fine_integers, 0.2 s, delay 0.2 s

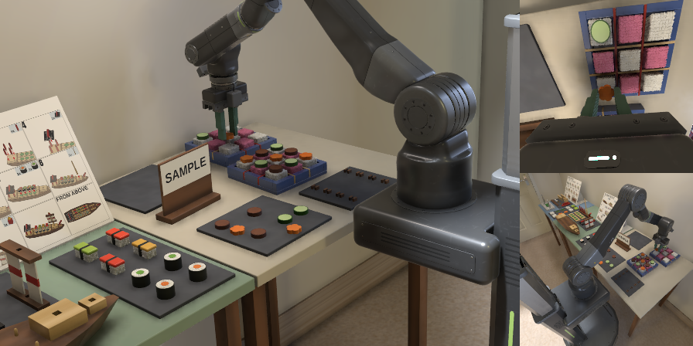R 696 -71 78, 0 0 -100, -7 -100 0, 28. Base. Camera -763 1358 800, 64 -67 -38, -74 -67 -6
69640,-7074,7842,-31386,1067,-44,2798,0,0,0

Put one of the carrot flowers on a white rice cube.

69686,-7092,5554,-31382,1182,29,4301,2,5,5
